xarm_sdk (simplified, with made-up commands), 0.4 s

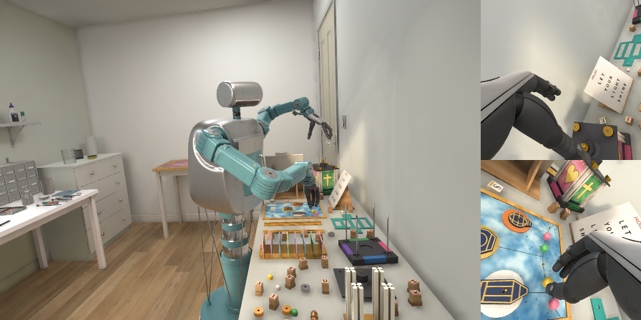R 392 91 46, 0 -2 -100, 19 98 -2, 20, tips 15 29 125, 21 64 126, 4 64 126. L 360 400 333, 0 0 -100, -99 17 0, 96, tips 15 12 123, 21 -106 124, 4 -106 125. Base. Camera 738 -1182 507, -48 86 -17, 88 48 -8
right.set_servo_cartesian([392.0, 91.3, 46.4, -179.0, 0.3, 168.9])
right.set_gripper_position(179)
right.move_thumb(14.9, 28.9, 124.7)
right.move_index(21.0, 64.0, 125.7)
right.move_middle(3.7, 64.2, 125.8)
left.set_servo_cartesian([359.7, 400.3, 333.3, 180.0, -0.1, -99.8])
left.set_gripper_position(850)
left.move_thumb(15.2, 12.0, 123.1)
left.move_index(21.2, -105.7, 124.2)
left.move_middle(4.1, -106.2, 125.3)
base.move(0.0, 0.0, 0.0)

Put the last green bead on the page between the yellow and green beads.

right.set_servo_cartesian([403.1, 36.6, 92.5, -179.0, 0.4, 153.7])
right.set_gripper_position(205)
right.move_thumb(14.9, 26.9, 124.7)
right.move_index(21.0, 66.5, 125.7)
right.move_middle(3.7, 66.4, 125.8)
left.set_servo_cartesian([359.6, 400.3, 333.6, 180.0, 0.0, -99.8])
